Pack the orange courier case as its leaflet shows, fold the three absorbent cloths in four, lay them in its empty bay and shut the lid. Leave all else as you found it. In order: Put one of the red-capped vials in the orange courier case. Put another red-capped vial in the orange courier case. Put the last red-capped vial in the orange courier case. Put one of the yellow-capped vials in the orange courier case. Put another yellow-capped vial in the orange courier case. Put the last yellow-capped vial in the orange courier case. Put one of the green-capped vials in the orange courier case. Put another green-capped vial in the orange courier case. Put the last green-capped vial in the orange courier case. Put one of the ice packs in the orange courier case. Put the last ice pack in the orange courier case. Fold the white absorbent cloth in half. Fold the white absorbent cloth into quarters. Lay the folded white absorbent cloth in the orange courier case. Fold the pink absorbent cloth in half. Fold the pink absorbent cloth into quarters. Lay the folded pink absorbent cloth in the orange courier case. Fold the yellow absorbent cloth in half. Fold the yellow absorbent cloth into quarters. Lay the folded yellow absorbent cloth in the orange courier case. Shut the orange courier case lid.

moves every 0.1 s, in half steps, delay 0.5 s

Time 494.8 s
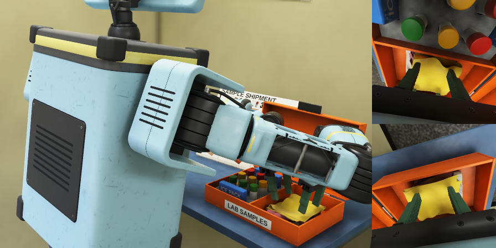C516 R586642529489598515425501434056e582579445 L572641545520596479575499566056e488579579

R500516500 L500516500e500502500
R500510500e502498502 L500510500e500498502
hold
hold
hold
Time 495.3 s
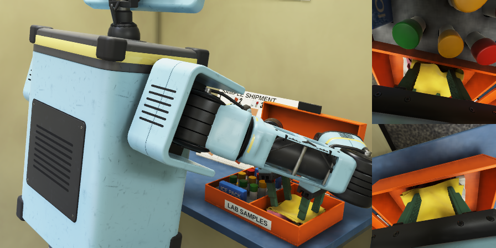C516 R586647529489598515425501434056e582581445 L572647545520596479575499566056e488581577

hold
hold
R500502500 L500502500
R500506500 L500506500
R500508500 L500506500500502498500
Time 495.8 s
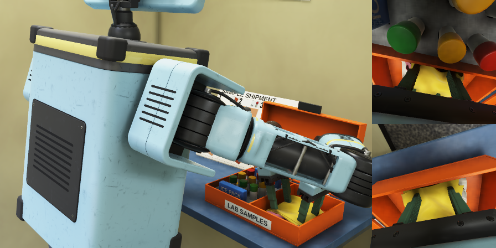C516 R586648529489598515425501434056e582581445 L572648545520596479575499566056e488581577

R500506500 L500506500
R500504500 L500504500500500500500
hold
hold
hold
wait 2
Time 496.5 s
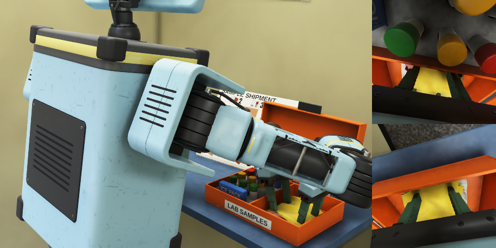C516 R586649529489598515425501434056e582581446 L572649546520596479576498565056e488582577

hold
R500492500 L502490500
R500480498 L500480500
R500474500 L500474500
R500474500 L498474500
R500474498 L498474498
R498474498500500500540 L498474500500500500540
R498470498502500500540 L496470498500500500540
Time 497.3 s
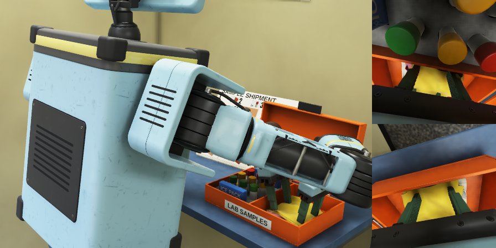C516 R586647529489598515425501434056e582580445 L572647545520596479576498565056e488581578

R496464496502500498540 L494464498502500498540
R494456494502500498528 L492456498502500498530
R494448492502500498500 L488450499502500498500
R495446490502500496500 L488446497502500496500e493470522
R494448492 L488448497502500496500e493468520
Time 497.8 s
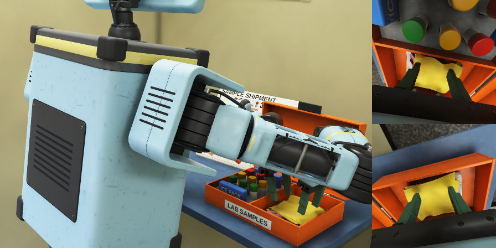C516 R586640529489598516424502434072e583577444 L571639545520596479576498565070e487578581

R496456492502500498500 L490456497502500498500e495476514
R494470494 L492470498e497486510
R496484498 L498484500
R500494500
hold
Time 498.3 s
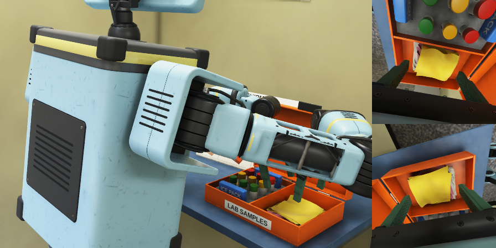C516 R584625526492598518425506435100e584572439 L568625545524595482575494565100e485571586

hold
hold
hold
hold
hold
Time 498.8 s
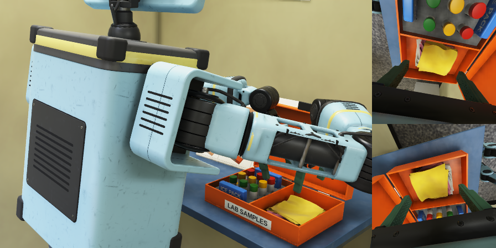C516 R583621526492598518425506434100e585570438 L568621544523596482575494565100e485569588

R500492502500504500506 L492498506
R498480504500510500500 L483492513
R498464508500518502500 L473486522498500500500
R497454512500524502500 L464484530496500500500
R497446514500530502500e505474510 L456480537494500500500
R495442514500532504500e505470512 L447476543494500502500
R495440514500532504500 L443476547494500502500
R497440516500532504500 L443476545494500502500
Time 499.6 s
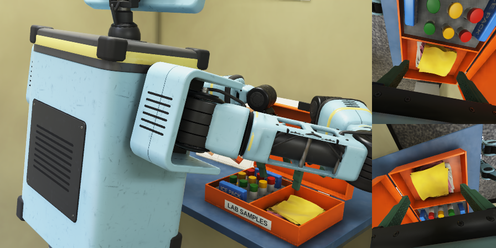C516 R583617526493598519420506441106e585569439 L564619547524595482575494565100e482568591

R497442518500532504500 L443482547494500502500
R499446520500532504500 L443484549496502502500e438492538
R499450522500532504500 L441490549496502502500e436492534
R498452526500534502500 L441494549496500500500e432498532
R498456530502532502500 L441500549e428502528
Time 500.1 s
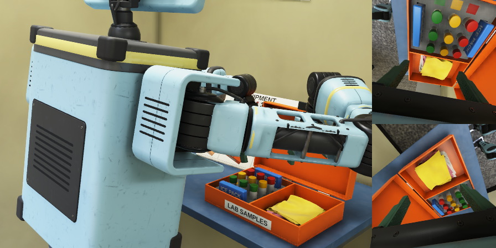C516 R582601530496598520406503467106e586562443 L550613559523594477575498566100e467568604

R500458534502532500500 L441504549498500498500e428502524
R502460538504532498500 L441504549498500498500
R504466542504532498500 L441506551498500500500
R505468546506532498500 L441506551498500500500
R503472548506532498500 L441504549496500498500
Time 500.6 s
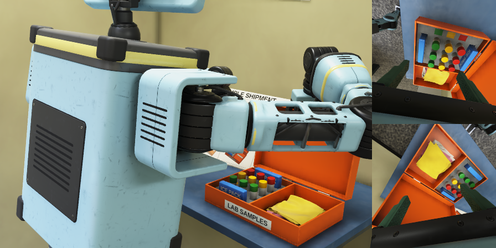C516 R582587537500598521400500498106e586555451 L534611573523594473575500566100e449567614

R505476550506532498500 L441506549
R505478552506532498500 L443506551498500498500
R507480552504532498500 L443506551
R509480553504532498500 L441506549498500500500
R515484557504532498500 L441504549496502498500
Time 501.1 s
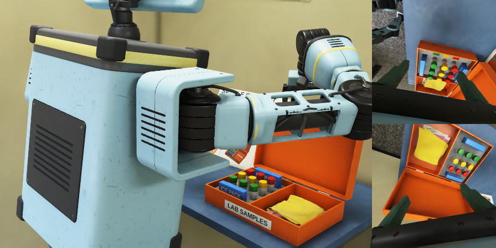C516 R583578549508597524404501530106e584550463 L517612587525592471575500566100e428567618

R520488561504532498500 L445504545e442484495
R525494560502530498500 L454504539498500500500
R527498556502526498500 L462504534
R523498543502518498500 L473502524
R516500527500512500500 L481502515
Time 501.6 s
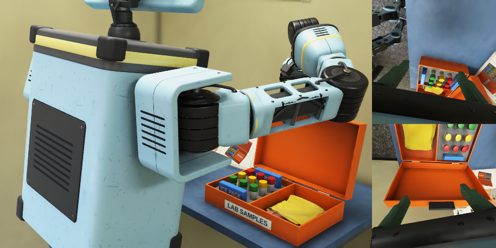C516 R586572564517596524418500558106e578545478 L501613601527591469576500565100e409566618

R509500513 L492500506500500500500
R504500504 L498500502
hold
hold
hold
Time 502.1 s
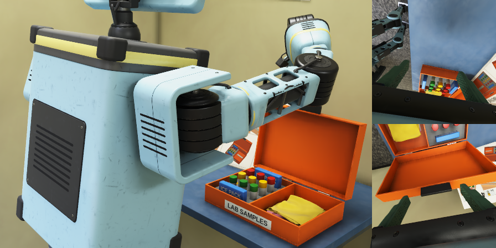C516 R592571577522595520433500574106e568541493 L492614609527591468576500565100e400564616

hold
R502510502500500500496
R506520506
R508526508500500500496
R507526510
R508526508
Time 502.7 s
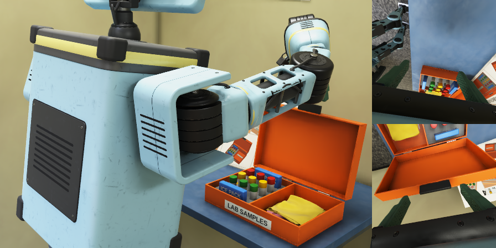C516 R592571578523595520433500574106e567541493 L491614609527591468576500565100e400564616

R506526508e496504504
R508524508
R508518508
R504512504
hold
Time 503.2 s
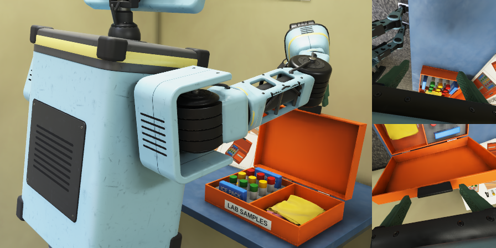C516 R594577580523595520433500574102e566544495 L492614609527591469576500565100e400564616

R498500500502500498496
hold
R500502500500500500496
R502500500500500500496
hold
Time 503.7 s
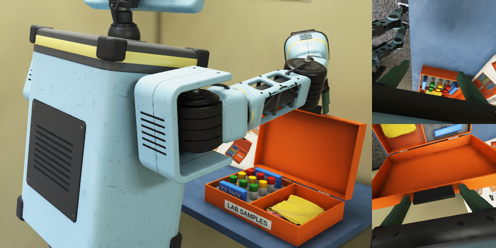C516 R595582581523595520433500574102e565545496 L492614609527591468576500565100e400564616

R500500500500500500496
hold
R500500500500500500496
hold
R500500500500500500496
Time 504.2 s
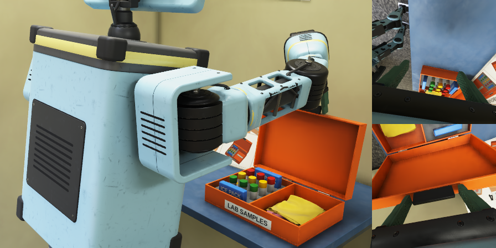C516 R595582581523595521433500574094e566545496 L492614609527591468576500565100e400564616

hold
R500500500500500500496
hold
R498500502500500500496
hold
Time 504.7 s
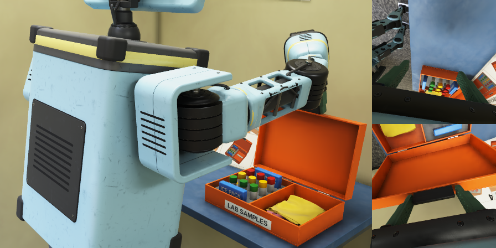C516 R595582581523595521433500574082e566545496 L492614609527591468576500565100e400564616

R498500502500500500496
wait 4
R488498493
R477496483502500498500
R469494476502500498500
R466494472502500498500
R466496472502500498500
R466498472502500498500
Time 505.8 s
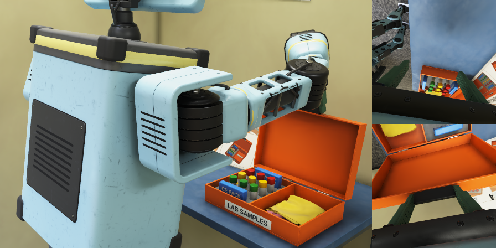C516 R595582581524595521433500574080e567545495 L492614609527591469576500565100e400564616

R466500472502500496500
R466500472502500496500
R466502472502498498500
R465504474502498498500
R467504474502500496500e511500477
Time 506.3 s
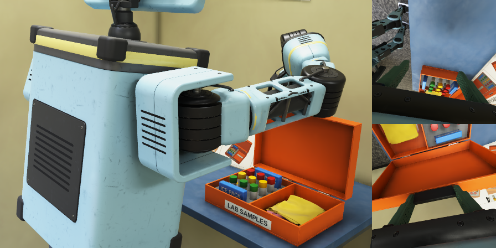C516 R587581574526594524433500575080e574548485 L492614609527591468576500565100e400564616

R467506474502500496500e511500479
R465508474502500498500e509504481
R466510472502498498500
R467512474502498496500
R467514474502500496500
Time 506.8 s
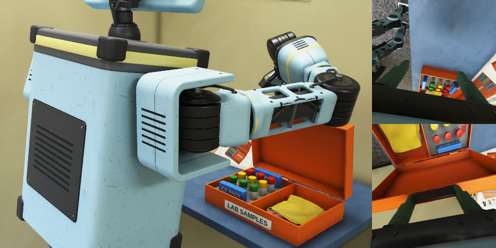C516 R579582566530592527433500574080e578550477 L492614609527591468576500565100e400564616

R467514476502500496500
R469516476502500496500
R469518476502500498500
R469520476502500496500
R471520476502500496500
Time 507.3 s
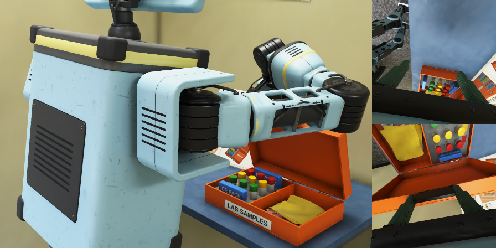C516 R570585558533590530433500574080e581552472 L492614609527591469576500565100e400564616

R471522478502500496500
R471524478502500498500
R473524478502500498500
R477522483502500496500e500506496
R481518487
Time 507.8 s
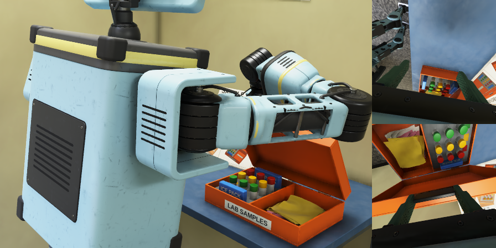C516 R562591551536587533433500574080e582556468 L492614609527591468576500565100e400564616

R488510493
R494502498500500500500
hold
hold
R490508495500500498500
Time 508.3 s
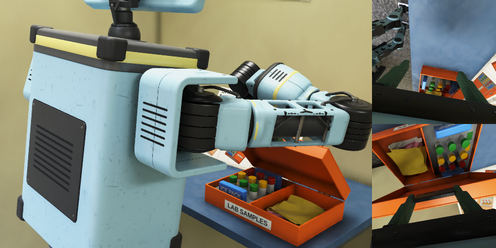C516 R556597546539585535433500574080e582559466 L492614609527591469576500565100e400563616

R483520487502500498500
R477528485502500496500
R477532483502500496500
R479534485502500496500
R479536485502500496500
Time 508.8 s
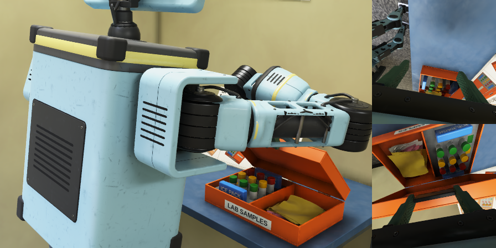C516 R555599544539585535433500574080e582560466 L492614609527591469576500565100e400563616

R481536485502500496500
R481538487502500496500
R483538487502500496500e496520504
R485538489502500496500e496518504
R486538491502500496500
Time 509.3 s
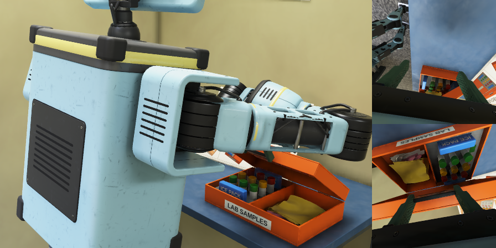C516 R549608540542582538433500574080e582566465 L492614609527591469576500565100e400564616

R486540491502500496505
R486544491502500496500
R488542493502500496500
R492540496502500496500
R492536496e494518502
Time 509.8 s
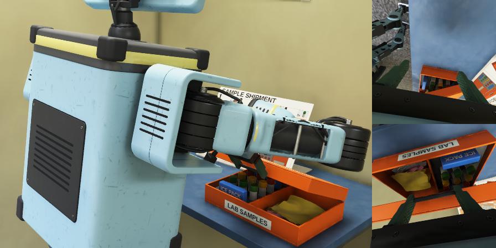C516 R545618536545580541433500574080e581573465 L492614609527591469576500565100e400564616

R494528498500500498500e496512504
R496522500500500498500e496510502
R498518500
R498518500500500498500
R498518500
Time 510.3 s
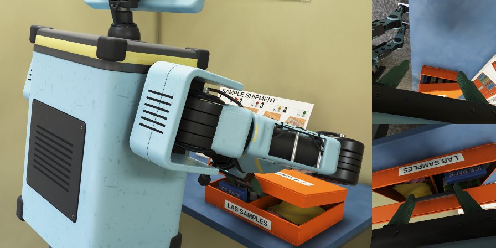C516 R542629533548577543433500574080e579580464 L492614609527591469576500565100e400564616

R498518500500500498500
R498518502500500498500
R498518502500500498500
R500516502
R500514502500500498500
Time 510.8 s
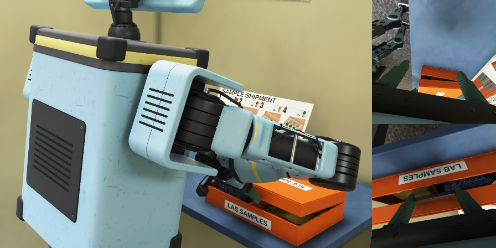C516 R542635533549575544433500574080e577583464 L492614609527591469576500565100e400564616

R500508502
hold
R500500502
hold
R500500502
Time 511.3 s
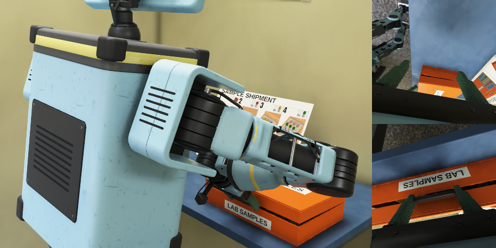C516 R541639533550574545433500574080e576586464 L492614609527591469576500565100e400564616

R500502502
R500506502
R500508502
R500506502
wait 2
R500504502498500500526
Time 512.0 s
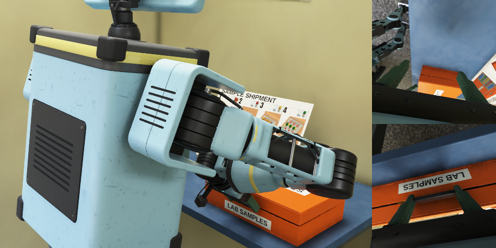C516 R541640533550574545433500574080e576587463 L492614609527591469576500565100e400564616

hold
hold
hold
R498494496500500502500e504492502
R492484494498500504500e504488502
R490476491496500504500e504488502
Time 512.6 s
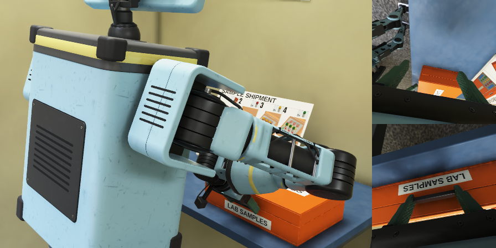C516 R541641533550574545433500574095e576587464 L491614609527591468576500565100e400564616

R491472489494500506500e506486502
R493472488494500508500e508486498
R499468488494500508500e508482494
R505462486489500511500e513472487
R513452483485500517500e519460479
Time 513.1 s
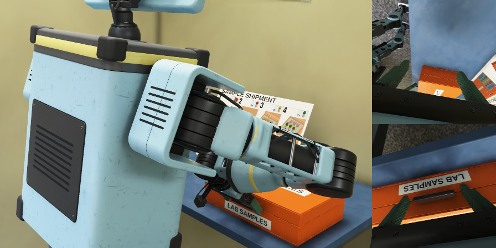C516 R540639532549576544433500574106e576585464 L492614609527591469576500565100e400563616

R523442481481500521500
R527434478479500523500
R527428478479500523500
R527428478479502525500
R527430478479502525500
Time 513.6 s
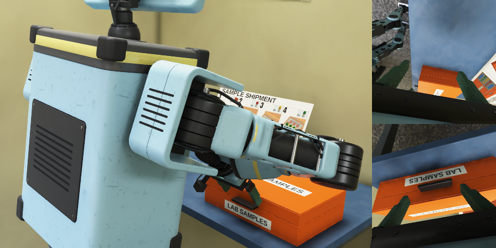C516 R540630528541583537433500574106e580578461 L491614609527591469576500565100e400564616

R525438479481500521500
R519452485485500515500e507464484
R513466489489500511500
R508480494494500508500
R504494496
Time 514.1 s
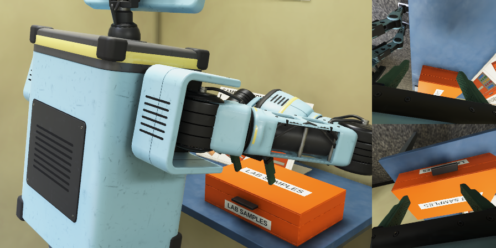C516 R547610522522596520433500575106e585564452 L491614609527591468576500565100e400564616

hold
R500500500
hold
hold
hold
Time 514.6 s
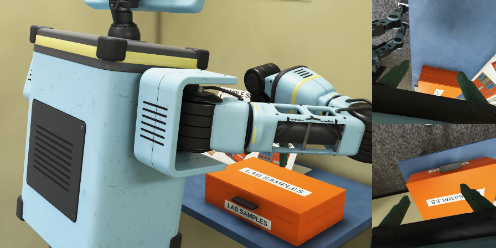C516 R551600519510599509433500574106e586559449 L491614609527591468576500565100e400564616

hold
hold
hold
hold
hold
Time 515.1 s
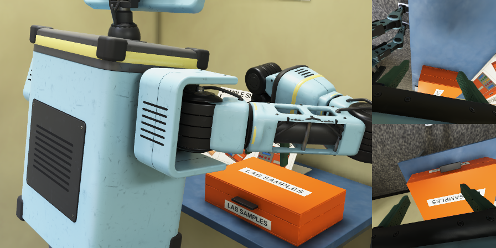C516 R551600519510599509433500574106e586559449 L492614609527591468576500565100e400564616

hold
hold
hold
hold
hold
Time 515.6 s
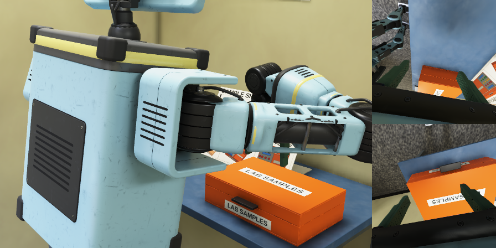C516 R551600519510599509433500574106e586559449 L492614609527591468576500565100e400564616

done
